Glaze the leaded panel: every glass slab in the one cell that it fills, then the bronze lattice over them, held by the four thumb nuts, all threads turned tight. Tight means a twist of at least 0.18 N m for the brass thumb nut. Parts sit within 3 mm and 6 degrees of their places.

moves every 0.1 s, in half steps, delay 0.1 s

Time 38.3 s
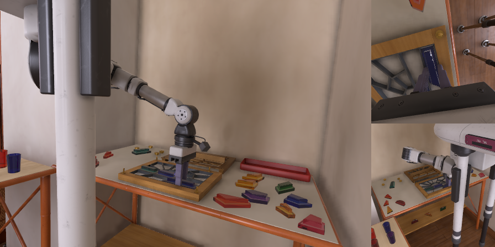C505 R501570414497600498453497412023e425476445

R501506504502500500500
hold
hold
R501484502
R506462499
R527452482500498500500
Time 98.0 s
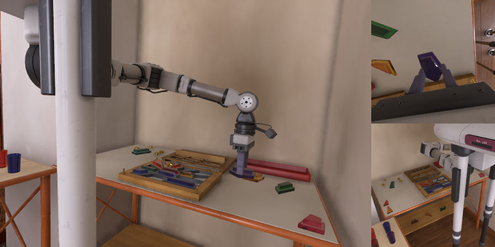C505 R550557414500600500450500413039e465478442

R421500582500496502500
R423502583500496500500
R424504581500496500500
R429508574500496500500
R446522555
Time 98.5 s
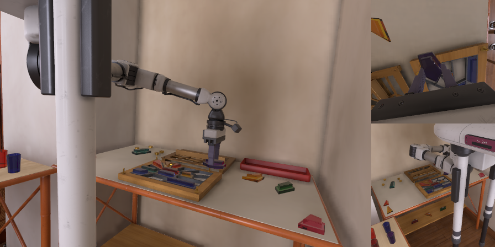C505 R529557436500600499454500411039e441477446

R465532535
R483524519
hold
R500500500
hold
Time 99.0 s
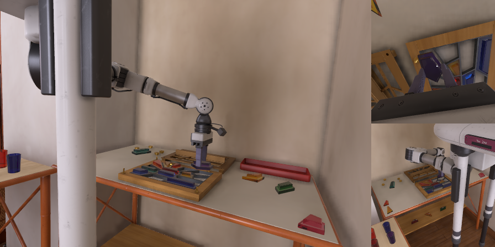C505 R520562444500600499454500411039e432479446

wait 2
R500510498501498502500
R500520498503498503500
R502526499
R502522499
R500522500
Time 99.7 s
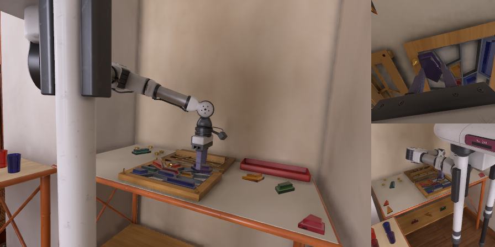C505 R521566444499600501455500411039e434480446

R498520500
R500514500
hold
R500498500500498500500
hold
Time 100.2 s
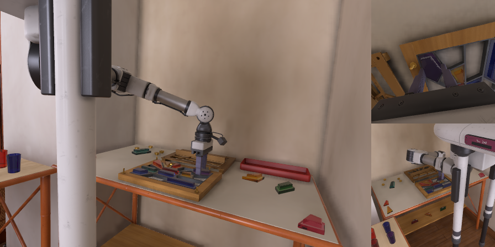C505 R521570444499600501455500411039e435483447

hold
R500500500500500500510
R500500500500500500509
hold
hold
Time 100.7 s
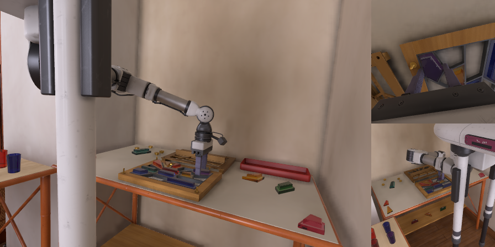C505 R521570444499600501456501410049e435483447

hold
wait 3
R502474499
R511452496500504500500
R544452490500522500500
R574468480500542500486
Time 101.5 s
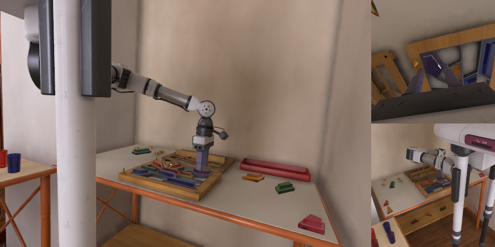C505 R522564444499600501454501411047e435480446

R594484477500566500500
R596494477500584500500
R598500476500590500500
R598500476500592500500
R598500476500592500500
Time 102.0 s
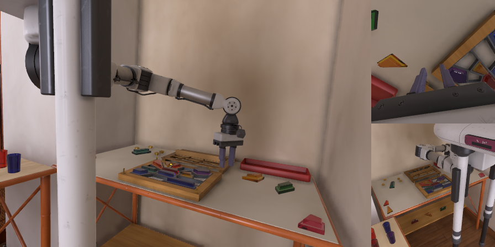C505 R547561438500600501408500460033e456481444

R596500477500592500500
R596500477500594500500
R596500475500594500500
R596500475500592500500
R596500475500590500500
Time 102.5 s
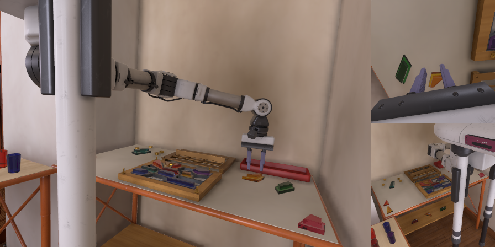C505 R573561432500600500409500542033e480486435

R596502477500582500500
R591506478500570500500
R573516484500544498500
R552524489500520498500
R526520496
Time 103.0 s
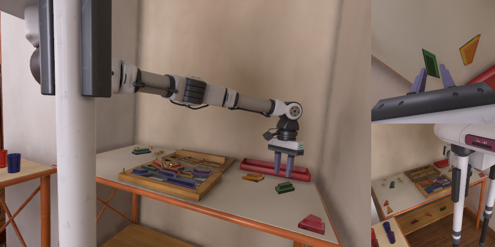C505 R595563426500600499448501585033e505491415

hold
hold
hold
R500514502
R500528502502498500500
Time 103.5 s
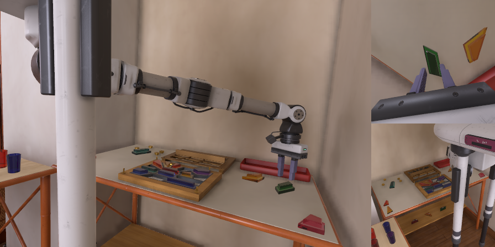C505 R597565426500600499449501586033e508493410

R500532500
R500528500500498500500
R500524500
R500524498
R500514500
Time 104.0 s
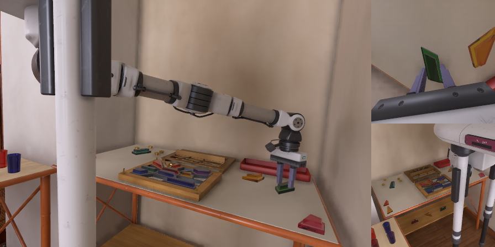C505 R597573426500600500448500585033e509497408

hold
R500502502500500500467
R500502500
hold
hold
hold
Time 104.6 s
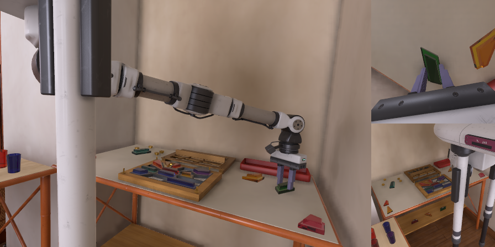C505 R597574426500600500448500585024e510498407

hold
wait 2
R500474500
R496444499
R479420501500492500500
R454422502500482500500
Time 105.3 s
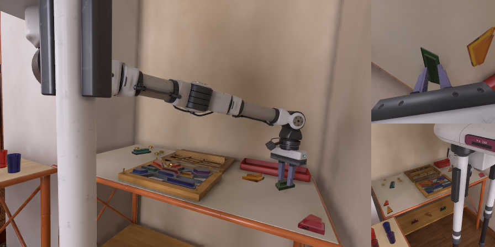C505 R596569426500600500448500585023e508495410

R423446503500464500500
R399474501500448500500
R385492502498438501500
R383498501498434501500
R383500501498432501500
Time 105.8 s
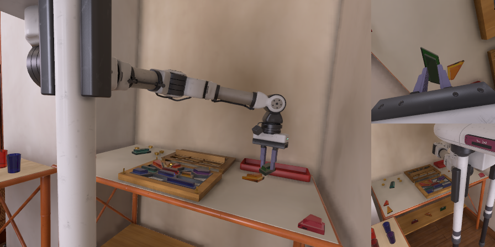C505 R576557426500600501421500562023e486485432

R383500499498432500500
R383500499498432500500
R383500501500432502500
R385500502500432502500
R385500502498432500500
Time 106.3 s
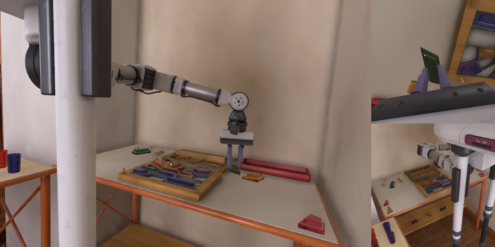C505 R545557426500600500400500505023e458479444

R385500502498430500500
R383500501500430502500
R385500500500432502500e392486497
R385500500500432500500e387492490
R385500502500434500500e381488482
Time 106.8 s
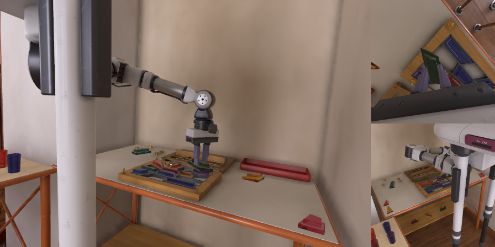C505 R515557426500600500416500446023e429474446

R385500502498436500500e387484472
R389504501498448500500e391486464
R397510501500464502500e400490462
R422522500500480502500
R451532501
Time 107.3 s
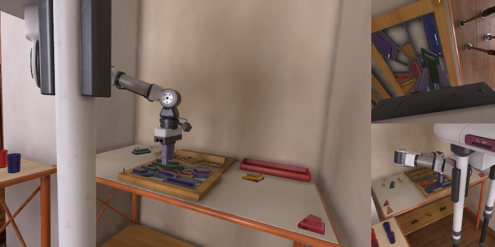C505 R486558426500600500453500412023e399471438

R477524501
hold
R498500500
hold
R500502500
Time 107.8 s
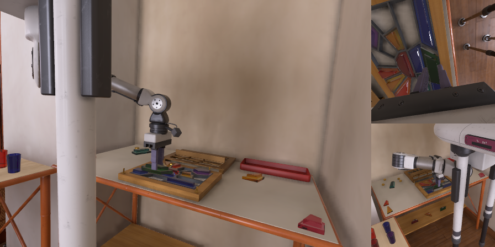C505 R479562426500600500455500410023e394473435

R502510500501498502500
R502520500503498503500
R500524500503498503500
R500524500
R500522500
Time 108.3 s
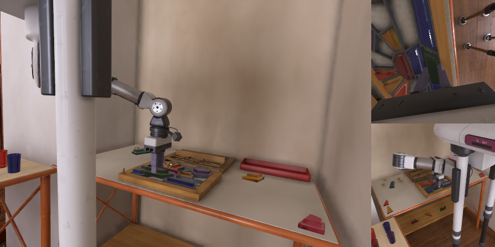C505 R479566426498600501457500410023e396475436

R500520500
hold
R500504500
hold
hold
R498502500500500500510
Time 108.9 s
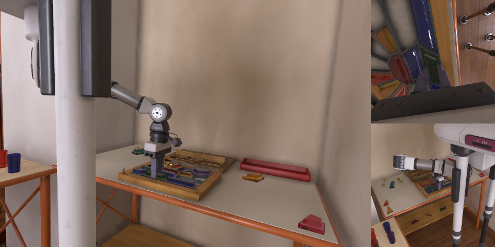C505 R479570426498600501456500410024e397477437

R498502500500500500507
hold
R500500500
hold
hold
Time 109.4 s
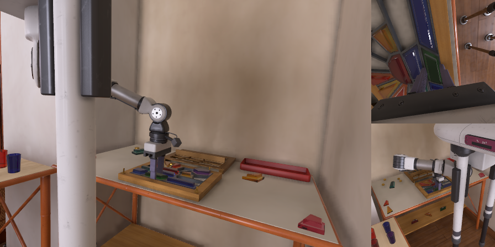C505 R479570426498600501456500410031e396477437

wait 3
R497474503
R488450509
R463452528
R436468547501500502509
R418486561
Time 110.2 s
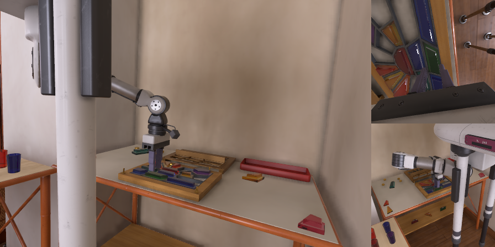C505 R476563429498600502456501410031e392471434

R413496566501500502500
R410500567501500504500
R410500567
R410500567501500502500
R410500567501502504500
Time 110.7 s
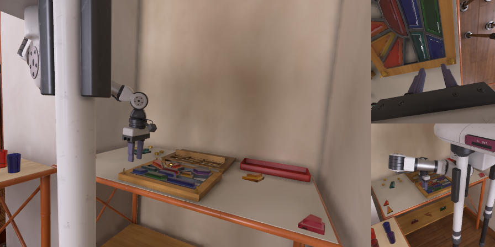C505 R453561446496600502456500410040e375466420

R410500567
R410500567501500504500
R410500567503500505500
R412498568e480510479
R412498568501500502500
